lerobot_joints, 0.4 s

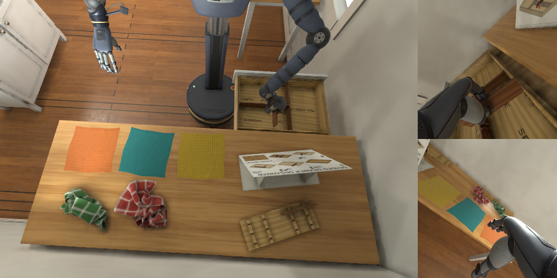R joints -2 142 -34 123 -23 5 154, 416 -448 497, 0 0 -100, 100 0 0, 96, tips 15 -12 123, 21 106 124, 4 106 125, -13 107 122, -28 104 102. L joints 64 42 -115 85 45 -82 152, 459 375 139, -1 6 -100, -7 -100 -5, 0, tips 14 -37 123, 21 -52 125, 7 -51 125, -10 -43 56, -22 -42 51. Torso joints 879. Base. Camera 993 -27 1202, -30 0 -95, -4 100 1
{"right_j1.pos": -2.4, "right_j2.pos": 142.1, "right_j3.pos": -34.4, "right_j4.pos": 123.3, "right_j5.pos": -23.5, "right_j6.pos": 4.6, "right_j7.pos": 154.1, "right_grip.pos": 100, "right_thumb_x.pos": 14.9, "right_thumb_y.pos": -12.1, "right_thumb_z.pos": 123.1, "right_index_x.pos": 21.1, "right_index_y.pos": 105.7, "right_index_z.pos": 124.2, "right_middle_x.pos": 3.9, "right_middle_y.pos": 106.3, "right_middle_z.pos": 125.3, "right_ring_x.pos": -12.5, "right_ring_y.pos": 106.7, "right_ring_z.pos": 121.6, "right_little_x.pos": -28.2, "right_little_y.pos": 104.4, "right_little_z.pos": 102.2, "left_j1.pos": 63.8, "left_j2.pos": 42.3, "left_j3.pos": -115.1, "left_j4.pos": 84.6, "left_j5.pos": 45.4, "left_j6.pos": -81.7, "left_j7.pos": 151.8, "left_grip.pos": 0, "left_thumb_x.pos": 13.9, "left_thumb_y.pos": -37.2, "left_thumb_z.pos": 123.4, "left_index_x.pos": 20.9, "left_index_y.pos": -52.2, "left_index_z.pos": 124.9, "left_middle_x.pos": 6.5, "left_middle_y.pos": -51.3, "left_middle_z.pos": 125.4, "left_ring_x.pos": -9.9, "left_ring_y.pos": -43.3, "left_ring_z.pos": 55.8, "left_little_x.pos": -22.0, "left_little_y.pos": -42.1, "left_little_z.pos": 50.9, "t1.pos": 878.5, "forward.pos": 0.0, "left.pos": 0.0, "turn_left.pos": 0.0}

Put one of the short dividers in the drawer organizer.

{"right_j1.pos": -2.4, "right_j2.pos": 142.1, "right_j3.pos": -34.4, "right_j4.pos": 123.3, "right_j5.pos": -23.5, "right_j6.pos": 4.6, "right_j7.pos": 154.1, "right_grip.pos": 100, "right_thumb_x.pos": 14.9, "right_thumb_y.pos": -12.0, "right_thumb_z.pos": 123.1, "right_index_x.pos": 21.1, "right_index_y.pos": 105.6, "right_index_z.pos": 124.3, "right_middle_x.pos": 3.9, "right_middle_y.pos": 106.3, "right_middle_z.pos": 125.3, "right_ring_x.pos": -12.6, "right_ring_y.pos": 106.7, "right_ring_z.pos": 121.6, "right_little_x.pos": -28.2, "right_little_y.pos": 104.3, "right_little_z.pos": 102.2, "left_j1.pos": 63.0, "left_j2.pos": 41.6, "left_j3.pos": -115.0, "left_j4.pos": 83.2, "left_j5.pos": 45.3, "left_j6.pos": -81.3, "left_j7.pos": 151.7, "left_grip.pos": 0, "left_thumb_x.pos": 16.1, "left_thumb_y.pos": -69.6, "left_thumb_z.pos": 107.1, "left_index_x.pos": 19.8, "left_index_y.pos": -36.6, "left_index_z.pos": 117.2, "left_middle_x.pos": 3.7, "left_middle_y.pos": -30.5, "left_middle_z.pos": 111.5, "left_ring_x.pos": -10.0, "left_ring_y.pos": -43.5, "left_ring_z.pos": 55.8, "left_little_x.pos": -21.7, "left_little_y.pos": -42.1, "left_little_z.pos": 50.8, "t1.pos": 878.5, "forward.pos": -0.1, "left.pos": 0.0, "turn_left.pos": 0.0}
